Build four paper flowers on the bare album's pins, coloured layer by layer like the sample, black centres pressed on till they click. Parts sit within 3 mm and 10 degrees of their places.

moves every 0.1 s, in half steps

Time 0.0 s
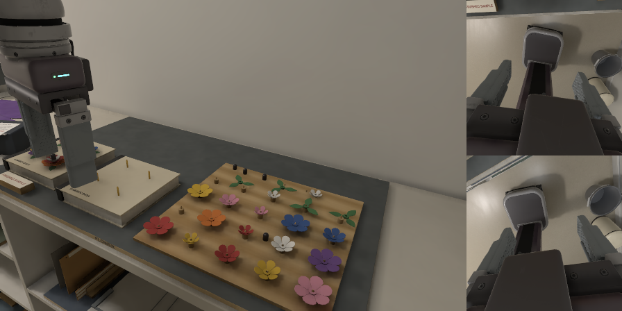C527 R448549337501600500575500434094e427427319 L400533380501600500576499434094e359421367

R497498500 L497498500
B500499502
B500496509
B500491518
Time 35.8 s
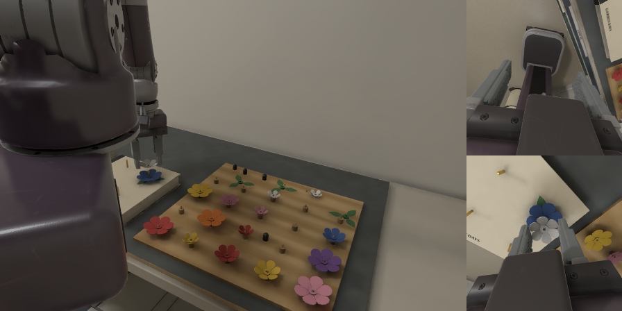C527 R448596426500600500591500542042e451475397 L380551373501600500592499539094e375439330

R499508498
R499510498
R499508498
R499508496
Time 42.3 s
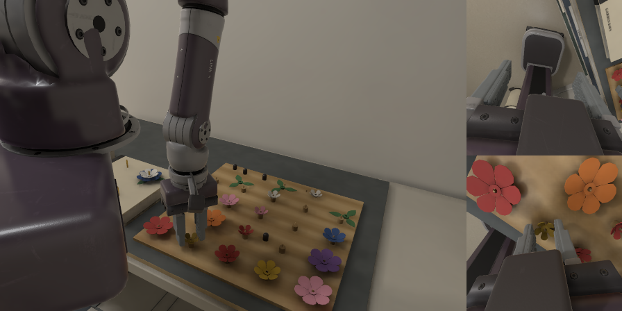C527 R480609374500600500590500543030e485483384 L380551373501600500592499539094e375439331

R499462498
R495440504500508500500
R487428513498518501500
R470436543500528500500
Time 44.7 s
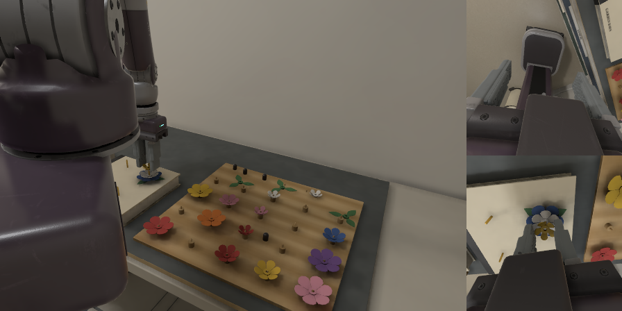C527 R448597427500600500592500461030e451478396 L380551373501600500592499539094e375440330

R499508498
R498506497
R499508496
R500508497
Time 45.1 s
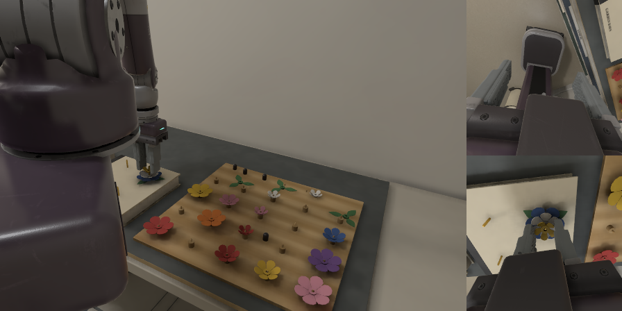C527 R448600426500600500592500461030e451479396 L380551373501600500592499539094e375440330

R499508498
R499506498
hold
hold
hold
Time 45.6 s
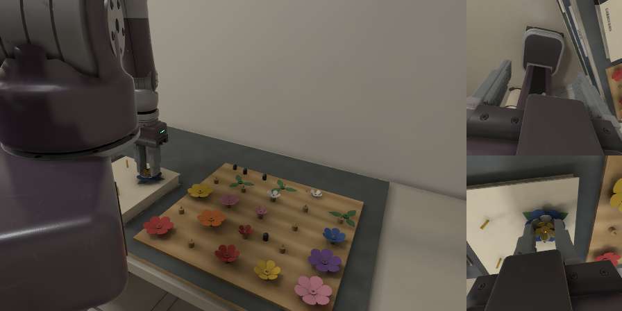C527 R448601427500600500592500461030e451481397 L380551373501600500592499539094e375440330

R499498498502500499508
hold
hold
hold
R500498497
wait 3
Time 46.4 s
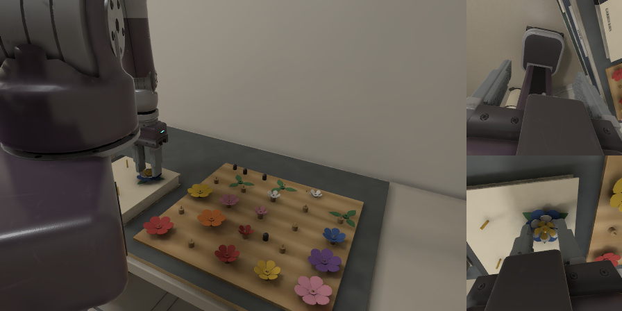C527 R448601427500600500592500461038e450481397 L380551373501600500592499539094e375440330

R500480497
R506462501500500500481
R530456510
R558462519500502500500
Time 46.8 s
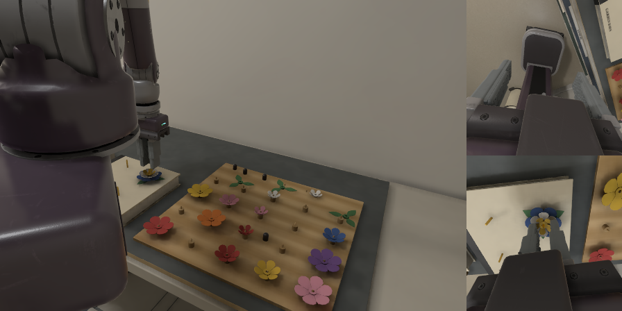C527 R450595428500600500592500461019e453476395 L380551373501600500592499539094e375440330

R582476527
R596492532500504500500
R601500536500504500500
R604502536500504500500
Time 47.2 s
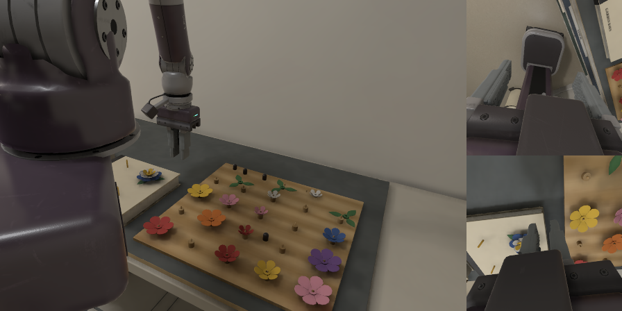C527 R469593435500600500591500458019e465477396 L380551373501600500592499539094e375440330

R603506534
R601514533500504497500
R600524534500504497500
R597530534502504499500
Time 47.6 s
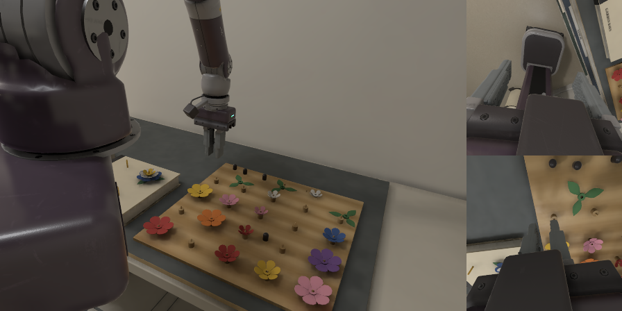C527 R491596442500600500590500456019e478486398 L380551373501600501592499539094e375440330

R590530531502504499500
R578526526502504499500
R560520519
R540512512502502499500
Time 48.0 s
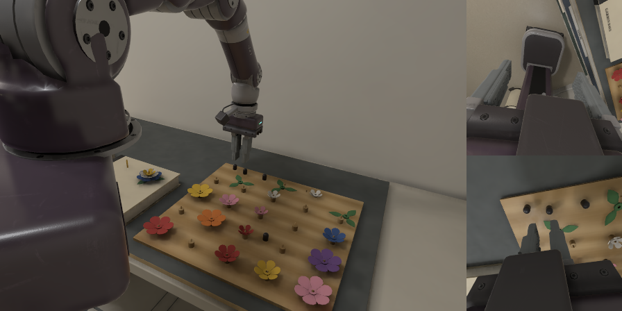C527 R508601448499600500589501454019e488499399 L381551373501600500592499539094e375440330

R521506507
hold
hold
hold
